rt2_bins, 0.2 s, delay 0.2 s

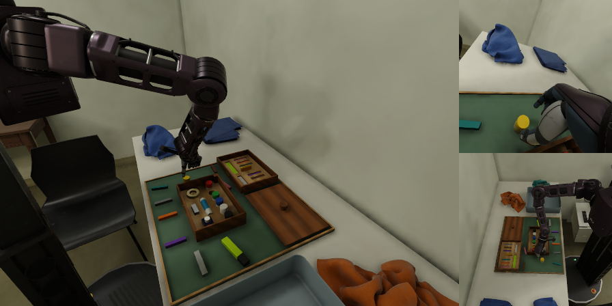R 388 -101 81, -12 23 -96, 88 47 0, 29, tips 13 10 105, 13 68 106, 5 37 62, -8 34 55, -18 33 50. Base. Camera -45 -729 573, 64 59 -49, 66 -75 -3

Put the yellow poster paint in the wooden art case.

0 128 128 125 128 128 128 162 128 128 128 128 128 128 128 128 128 128 128 128 128 128 128 128 128 128
